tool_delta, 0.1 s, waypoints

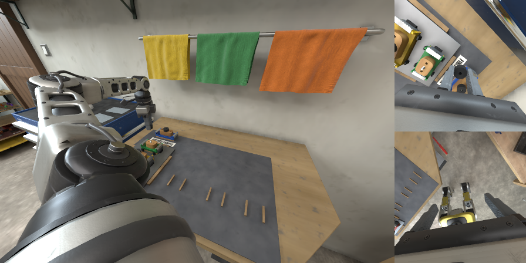R 255 149 -38, 0 100 0, 56 0 -83, 110. L -246 337 585, -1 100 1, -6 -1 100, 28. Base. Head 56 32. Camera 431, 0 54 84, 100 0 0

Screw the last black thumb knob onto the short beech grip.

R499500500 L480424489501499468494 B500500500 E499501
